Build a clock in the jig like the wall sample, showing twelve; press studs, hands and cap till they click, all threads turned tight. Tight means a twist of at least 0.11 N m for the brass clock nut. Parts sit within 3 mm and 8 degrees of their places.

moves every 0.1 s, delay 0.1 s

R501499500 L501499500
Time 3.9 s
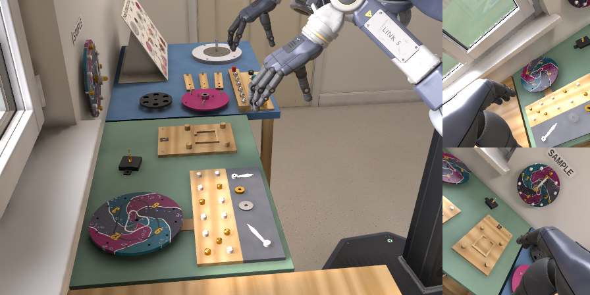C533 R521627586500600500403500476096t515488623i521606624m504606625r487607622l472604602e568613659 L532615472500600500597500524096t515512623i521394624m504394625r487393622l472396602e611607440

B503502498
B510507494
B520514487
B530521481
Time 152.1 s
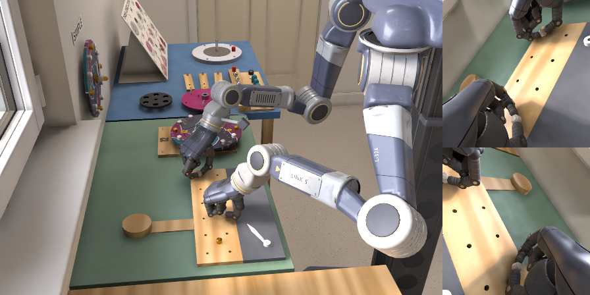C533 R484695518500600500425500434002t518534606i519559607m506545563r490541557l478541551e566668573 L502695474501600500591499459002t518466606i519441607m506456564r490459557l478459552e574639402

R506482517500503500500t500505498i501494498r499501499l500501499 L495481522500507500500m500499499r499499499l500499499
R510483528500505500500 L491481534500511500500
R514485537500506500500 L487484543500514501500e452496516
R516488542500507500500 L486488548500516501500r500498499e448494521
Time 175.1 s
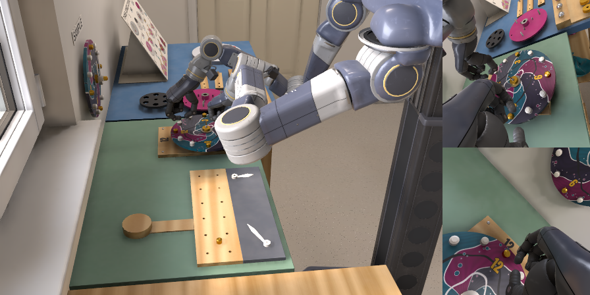C533 R471682569506600504409507458009t517530607i519564608m506544572r490541563l479539557e559665580 L504672538504600494561493421014t517473606i518433608m506457574r490459563l478461557e516621438

R524500464499466501500l500500501 L491492447500494500500r500500502l500500502e520495450
R524501464499466500500l500500501 L491493447500494500500e525495451
R525501464499466500500i500499500l500500501 L491493447500494501500t500499500i500501499e529495453
R524501465498466500500t500501500 L491494447500494501500r500501501e532493455
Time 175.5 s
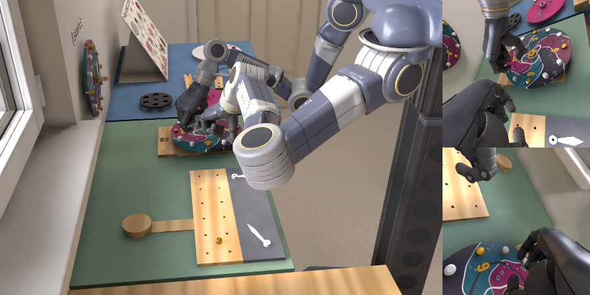C533 R481682553503600505442506419013t517527606i517567608m506544574r490541566l479538559e560665580 L500669515504600496568494427013t517473606i517433608m506457574r490459565l478461559e527619417

R524502465498466500500 L491495447500494500500e535492458
R524502465498466500500 L491495447500494500500i500501500l501500500e539493462
R524503465498466500500 L491495447500494500500e541491466
R524504465498465500500 L491495448500494500500e541490470
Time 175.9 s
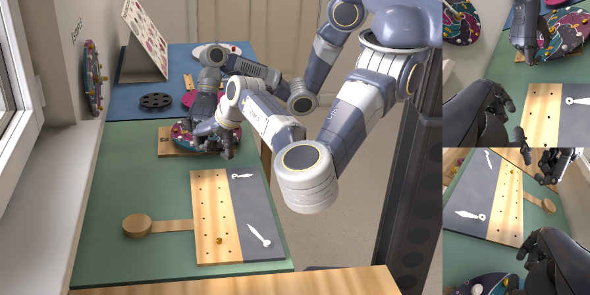C533 R492683538500600503490503401012t517528606i517566608m506544574r490541566l478539559e557664579 L497666491504600497575495433012t517472606i517433608m506457574r490460566l479461559e545616400

R524504466499466500500 L491495447500494501500e542491475
R523505466499466499500 L491496447500494501500e541492480
R522507467499467499500 L491496447500494500500e538492484
R519510472498472499500 L491496448500494500500e535493488
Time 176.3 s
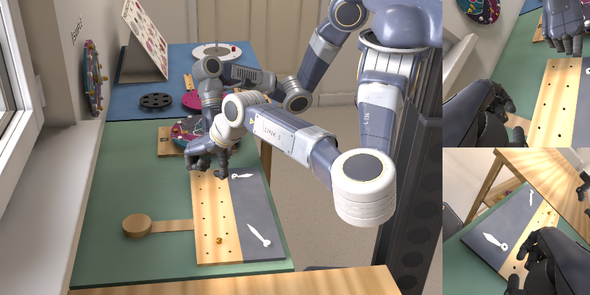C533 R503685523499600502541502409012t517528606i517566608m506544574r490541566l478539559e550662577 L494665468503600498580496441012t517472606i517434608m506457574r490460566l479461559e564612391

R515511479498479499500 L491496448500494501500e532495492
R509511490499489500500 L491496448500494501500e529496494
R504510498500497500500 L491497448500494501500e523498497
L491497448500494501500e520499498
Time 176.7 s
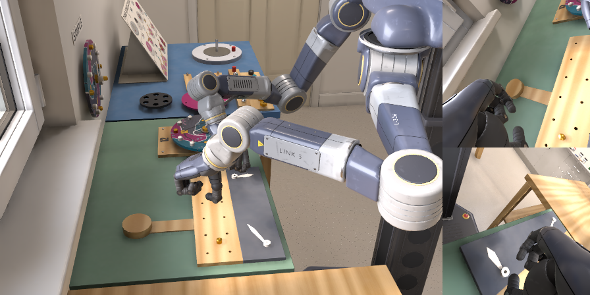C533 R508690516500600500563500422012t517528606i517566608m506544574r490541566l478539559e548661575 L490663444502600499585497448012t517472606i517434608m506457574r490460566l479461559e577611389

R500501501 L491497448500494501500e516500499
L491497448500494500500e511502500
L491497448500494500500e508501500
L491497448500494501500e505500500
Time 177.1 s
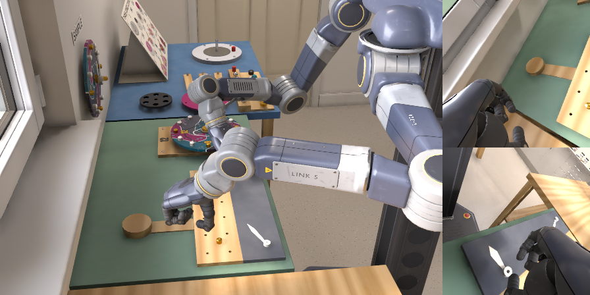C533 R508691516500600500563500422012t517528606i517566608m506544574r490541566l478539559e548661575 L487662424502600499589498455012t517472606i517434608m506457574r490460566l479461559e583611389

L491497448500494501500e501501500
L491497449500494501500e497501500
L491497451500494501500e493500500
L494497461500495500500
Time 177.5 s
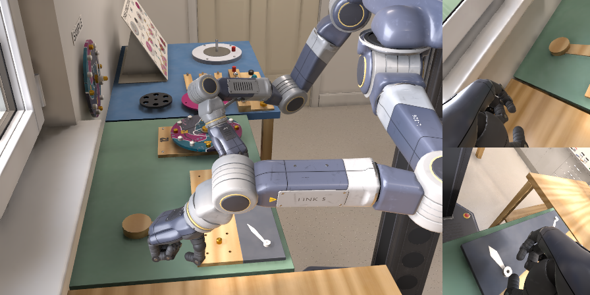C533 R508691516500600500563500422012t517528606i517566608m506544574r490541566l478539559e548661575 L483661398500600500593500464012t517472606i517434608m506457574r490460566l479461559e583611389

L496498474500497500500
L499498488
hold
hold
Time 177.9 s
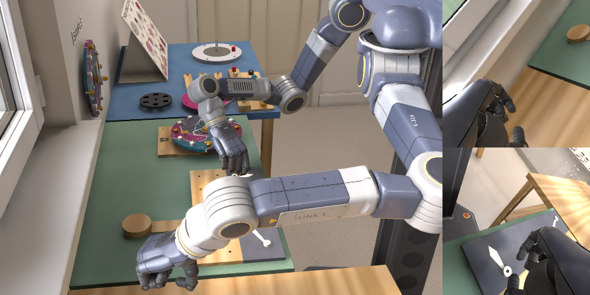C533 R508691516500600500563500422012t517528606i517566608m506544574r490541566l478539559e548661575 L482661388501600501595500468012t517472606i517434608m506457574r490460566l479461559e582612389

L501499501
hold
hold
R501500501 L500499502
R501500502 L500499503
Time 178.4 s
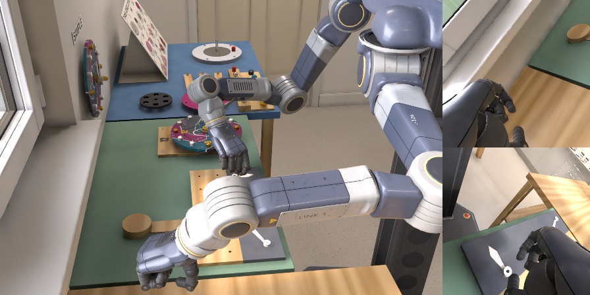C533 R508691516500600500563500422012t517528606i517566608m506544574r490541566l478539559e548661575 L481661388500600501595500468012t517472606i517434608m506457574r490460566l479461559e581612389

hold
hold
hold
R501505501
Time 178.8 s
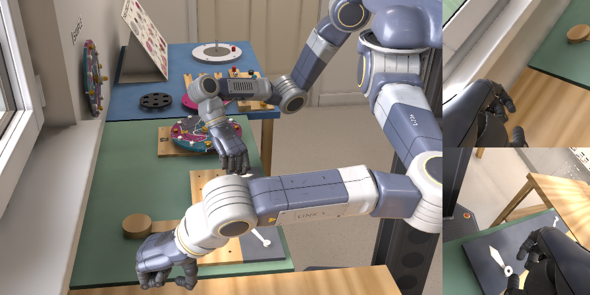C533 R508691516500600500563500422012t517528606i517566608m506544574r490541566l478539559e548661575 L481661388500600500595500468012t517472606i517434608m506457574r490460566l479461559e581612389

R502510502499499500500
R502512502
R501511502
R501510501
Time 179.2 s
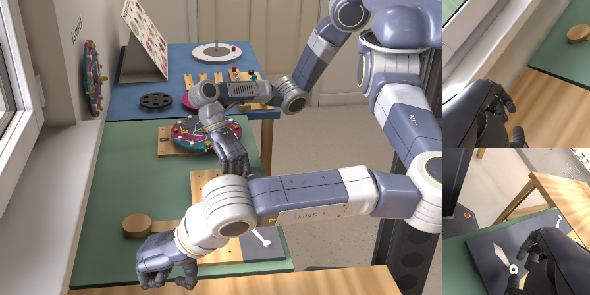C533 R508696516500600499563500423012t517528606i517566608m506544574r490541566l478539559e550662575 L481661388500600500595500468012t517472606i517434608m506457574r490460566l479461559e581612389

R501507501
R501503501
hold
Rt500503500i500496501
R500501501t500504500
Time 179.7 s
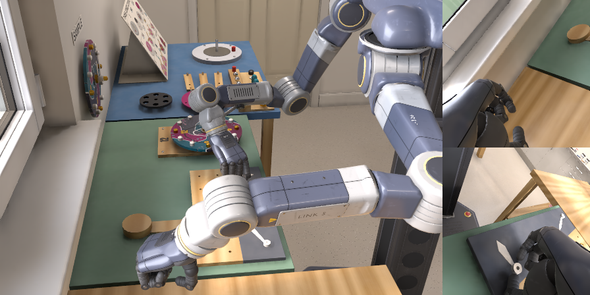C533 R508697516500600499563499423011t517528606i518566607m506544574r490541566l478539559e550662575 L481661388500600501595500468012t517472606i517434608m506457574r490460566l479461559e581612389

Ri500495500
Rt500503500i500495500
hold
Rt500502500i500496501
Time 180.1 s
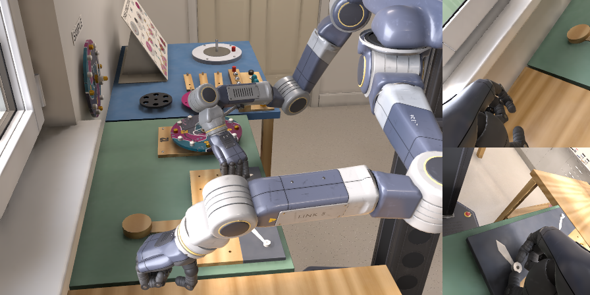C533 R508697516500600499563499423005t517532606i518560607m506544574r490541566l478539559e550662575 L481661388500600501595500468012t517472606i517434608m506457574r490460566l479461559e581612389

Rt500499500i500499500
Rt501501499i501498499m500500499r500500499l501501499
Rt501504497i501496497m500500497r500500497l501501498
Ri501495498l501501497
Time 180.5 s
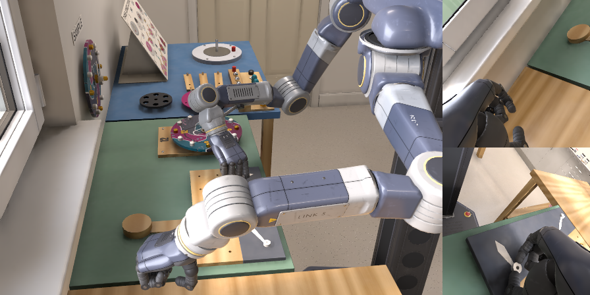C533 R508698516500600499563499423004t518533606i519559607m506544573r490541565l479539558e550662575 L481661388500600501595500468012t517472606i517434608m506457574r490460566l479461559e581612389

Rt500505498i500494498m500500497r500500497
Ri501494498m500500497r500500497l500500498
Rm500500497l500500498
R501501501m500500497r500500497l500500498
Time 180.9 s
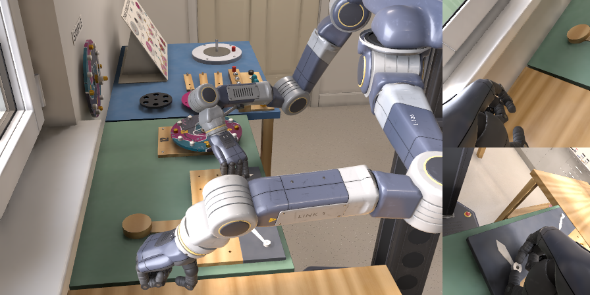C533 R508698516500600499563499423003t518533606i519559607m506544569r490541561l479540555e550662575 L481661388500600500595500468012t517472606i517434608m506457574r490460566l479461559e581612389

Rm500500497l500501498
Rt500506497i501493497m500500497r500501497l500501498
R501500502t501509496i502490496m500500497l500501498
R501498502i502490495r500501498l500501498
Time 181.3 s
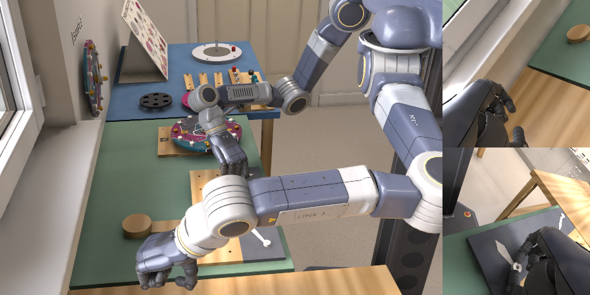C533 R508697516500600499563499422003t518533606i519559607m506544565r490541558l478541552e550662575 L481661388500600500595500468012t517472606i517434608m506457574r490460566l479461559e581612389

R501493501t501510495i502489495m500501498r500501498
R501489502500502500500t501511495l500501499
R499483506500510500500
R497480512500519500500
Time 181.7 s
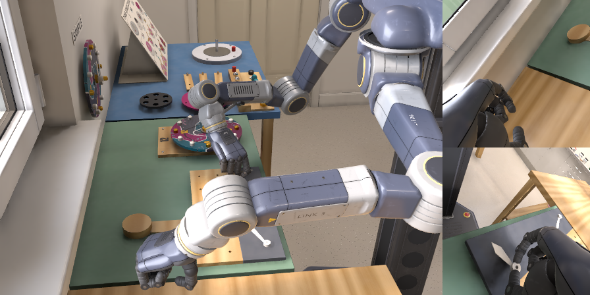C533 R507693517500600500558500419003t518534606i521558608m506545563r490542557l478542551e551662575 L481661388501600501595500468012t517472606i517434608m506457574r490460566l479461559e581612389

R496482516500527500500
R495486519500532500500
R494489521500534500500
R494491521500535500500
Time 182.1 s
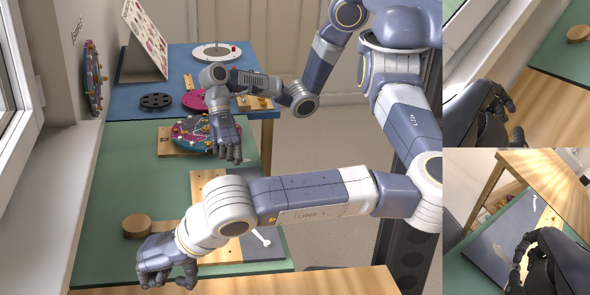C533 R505687525500600499517499401003t518534606i521558608m506545563r490542556l478542551e561666576 L481661388500600500595500468012t517472606i517434608m506457574r490460566l479461559e581612389

R494492520500535501500
R494493520501534501500
R494493521500534500500
R494494521500535500500
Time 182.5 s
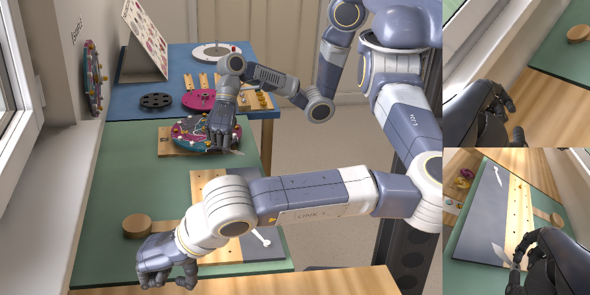C533 R501683533499600499465499406003t518534606i521558608m506545563r490542556l478542551e573669574 L481661388500600501595500468012t517472606i517434608m506457574r490460566l479461559e581612389

R493495521500535500500
R494495520500534500500
R494495520500534500500
R494495520501535500500t502510495i499489493r500501499
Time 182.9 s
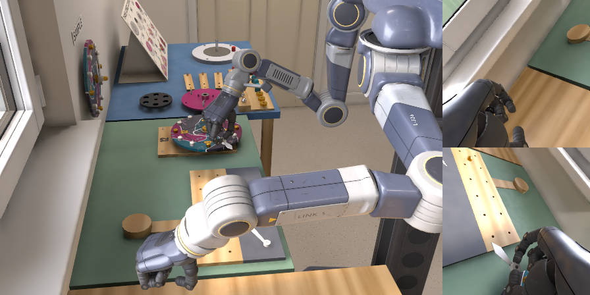C533 R498681542500600499423499437003t518534606i521558608m506545563r490542556l478542551e581670571 L481661388501600501595500468012t517472606i517434608m506457574r490460566l479461559e581612389

R494496521501535500500
R494497521500534500500
R494496520500534500500
R494497520500535500500
